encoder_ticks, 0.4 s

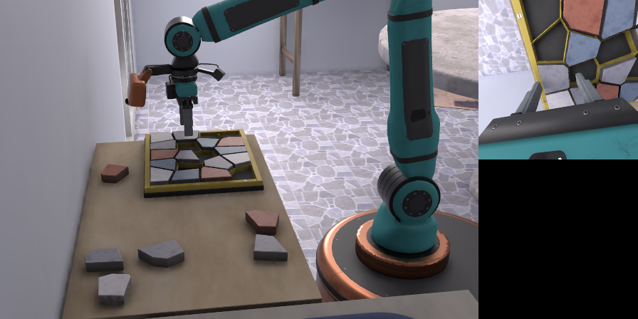R joints -5 2 109 0 70 -7, 654 47 859, 0 0 -100, -19 98 0, 67. Camera 548 1505 1423, -2 -91 -41, -100 2 -1
1996,2067,3284,2047,2839,1972,67

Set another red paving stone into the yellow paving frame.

1938,2137,3196,2048,2858,1572,81
